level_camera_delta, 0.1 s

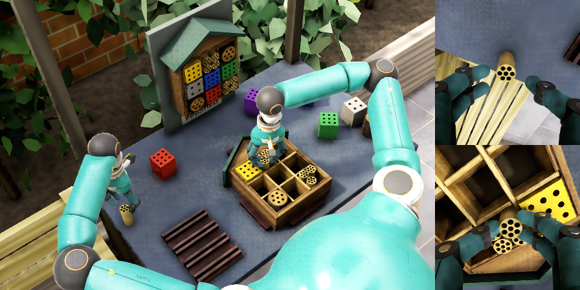R 80 1126 889, -2 100 0, -99 -2 -14, 17, tips 0 -16 145, 12 19 146, -12 18 146. L -311 1125 755, -1 100 1, 84 1 -54, 41, tips 0 29 146, 12 -28 147, -12 -29 147. Base. Camera 1222, -4 76 64, 100 5 0

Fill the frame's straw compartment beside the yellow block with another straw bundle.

R500502500500500500485t500510496i500493498m500491497 L500500500500500500499t500500500i500500500m500500500
